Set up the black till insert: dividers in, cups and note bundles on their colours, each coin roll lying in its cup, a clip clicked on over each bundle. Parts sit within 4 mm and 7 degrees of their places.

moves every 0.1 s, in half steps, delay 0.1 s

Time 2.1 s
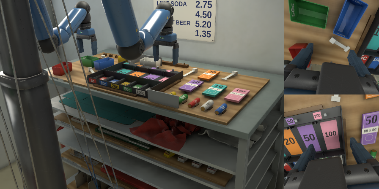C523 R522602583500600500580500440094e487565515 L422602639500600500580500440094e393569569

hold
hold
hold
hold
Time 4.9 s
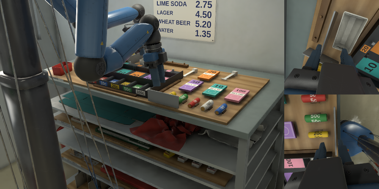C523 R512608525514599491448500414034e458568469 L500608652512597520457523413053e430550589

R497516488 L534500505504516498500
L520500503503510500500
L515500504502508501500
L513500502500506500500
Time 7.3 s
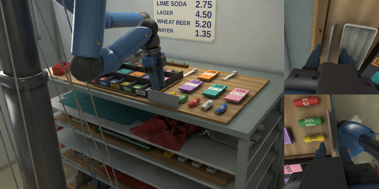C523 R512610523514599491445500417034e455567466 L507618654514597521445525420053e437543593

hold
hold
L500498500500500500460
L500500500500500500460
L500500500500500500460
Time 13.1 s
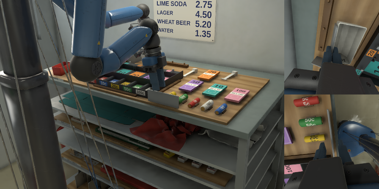C523 R512610523514599490445500417034e455567466 L506603652515597521446526420006e434548590

L492472474494472501500
L493490472493466500500
L493496472494466498500
L491498468494466498500
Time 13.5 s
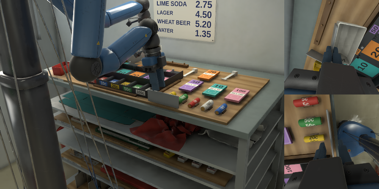C523 R512610522514599491445500417034e455567466 L504599646511597520463523410006e434549588

L489500462493464500500
L487500458493464500500
L487498458493466500500
L487500458493466500500
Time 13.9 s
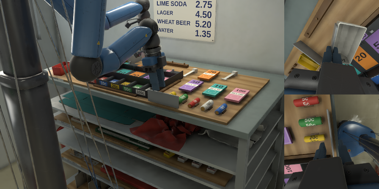C523 R512610523514599491445500417034e455567466 L502599638507598518489518402006e432551584

L489500459493466500500
L489500459493466500500
L489500459493464500500
L489500459494464498500
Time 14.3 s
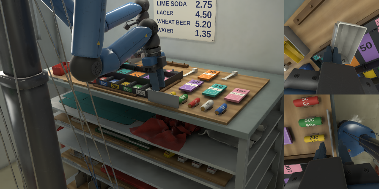C523 R512610523514599491445500417034e455567466 L499599628502599513519513403006e430555579

L489500459494466498500
L490498457493466500500
L490500457491466498500
L490500460491466498500
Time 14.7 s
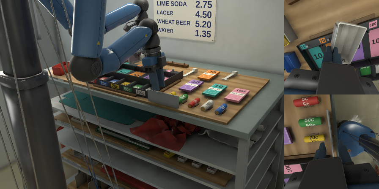C523 R512610523514599491445500417034e455567466 L497599620501600509542508409006e428557576

L489500459493466500500
L490500457493466500500
L490498457494464498500
L489498462493464500500
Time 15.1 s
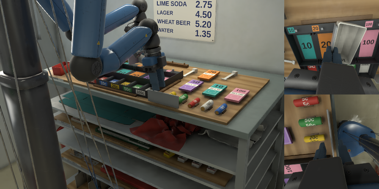C523 R512610523514599491445500417034e455567466 L495599610500600504564503423006e426559573

L492502464493468500500
L495510471496476499500
L495518481497486500500
L497512490498494499500
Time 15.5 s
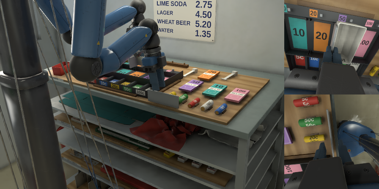C523 R512610523514599491445500417034e455567466 L493601603500600500580500439006e423561570

L500504497
hold
hold
L500498503500496500500
L502498507500488500500
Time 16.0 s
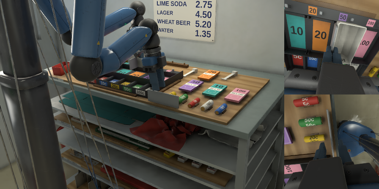C523 R512610523514599491445500417034e455567466 L493602603500600500580500440006e422562570

L505500514500480500500
L507500518500474500500
L507498523500468500500
L507498523500466500500
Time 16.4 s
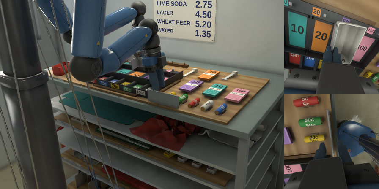C523 R512610523514599491445500417034e455567466 L494602606500600500589500455006e424560572

L507500523500464500500
L509500524500464500500
L509498524500464500500
L509498524500464500500
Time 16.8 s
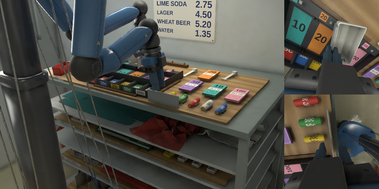C523 R512610523514599491445500417034e455567466 L495602611500600500597500477006e426559574

L508500526500462500500
L506500525501462498500
L509498524501464498500
L509498524500464500500
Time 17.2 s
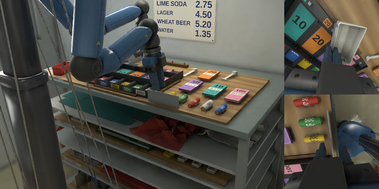C523 R512610523514599491445500417034e455567466 L497602616500600500600500506006e429556577

L507498523500464500500
L507500523500464500500
L508500526500464500500
L508498526502464501500
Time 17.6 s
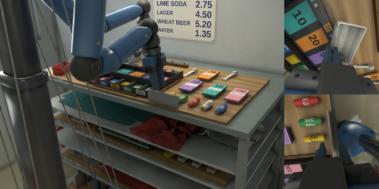C523 R512610523514599491445500417034e455567466 L499603622500600499594500533006e431553580

L507500523502462501500
L509498524501462498500
L507498523501464498500
L507500520500464500500
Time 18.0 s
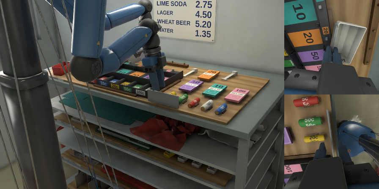C523 R512610523514599491445500417034e455567466 L501603627500600500581500559006e434550584

L507502518500464500500
L505508514500468500500
L505522514500482500500
L503538512
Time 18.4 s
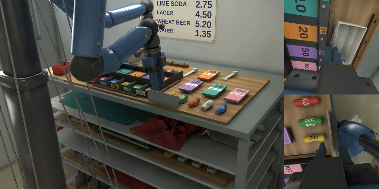C523 R512610523514599491445500417034e455567466 L503604632500600500561500579006e437547587

L502546507
L502548501501500498500
L500536500
L498520499
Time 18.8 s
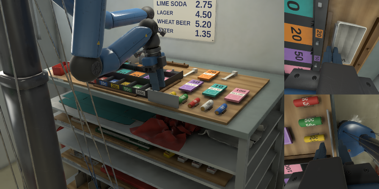C523 R512610523514599491445500417034e455567466 L503613633500600500560500580006e438546588

L498512499
L498512499
L500506500
hold
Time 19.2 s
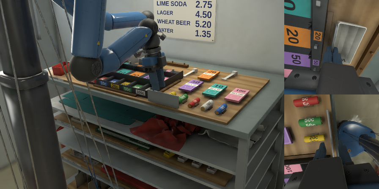C523 R512610523514599491445500417034e455567466 L503618633500600500560500580006e438545588

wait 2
L500500500
hold
L500500500
L500502500
hold
L498504499
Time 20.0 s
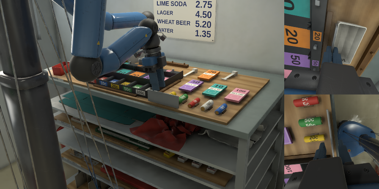C523 R512610523514599491445500417034e455567466 L503618633500600500560500580006e438545589

hold
L500506500
hold
L500500500
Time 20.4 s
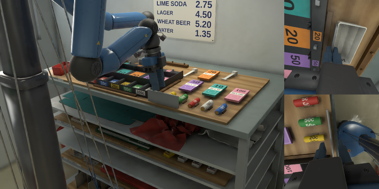C523 R512610522514599491445500417034e455567466 L503618633500600500560500580006e438545589

hold
hold
hold
hold
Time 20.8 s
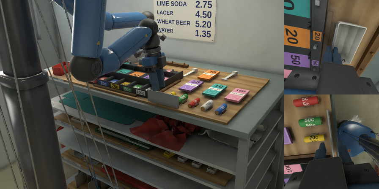C523 R512610523514599491445500417034e455567466 L503618633500600500560500580006e438545588

hold
L497500500500500500510
hold
L500500500
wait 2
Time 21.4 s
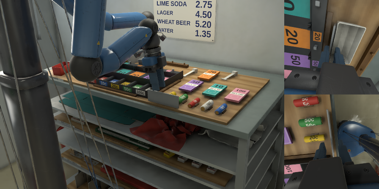C523 R512610523514599491445500417034e455567466 L503618633500600500560500580016e438545588

L502500501
L502500504
hold
hold
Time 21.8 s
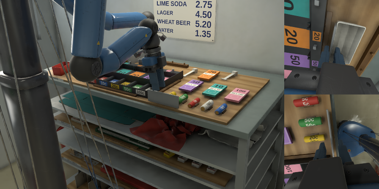C523 R512610523514599491445500417034e455567466 L503618633500600500560500580016e439545589

L500498500
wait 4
L501500498
hold
hold
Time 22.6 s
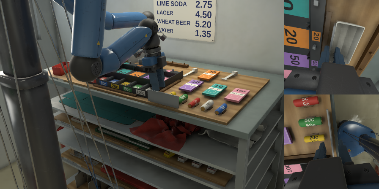C523 R512610523514599491445500417034e455567466 L504618633500600500560500580016e439544589

L498496499
L498488496
L499482494
L503480490
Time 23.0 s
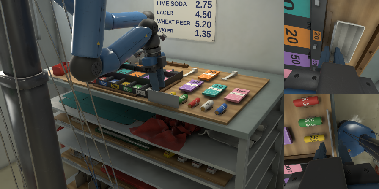C523 R512610523514599491445500417034e455567466 L503617633500600500560500580016e438545588

L509482484
L519490482
L529496479
L533500477
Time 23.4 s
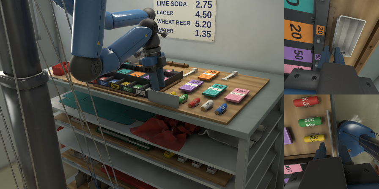C523 R512610523514599491445500417034e455567466 L506613630500600500560500580016e439545587

L530500477
L519510485
L509518494
L501524498500498500500
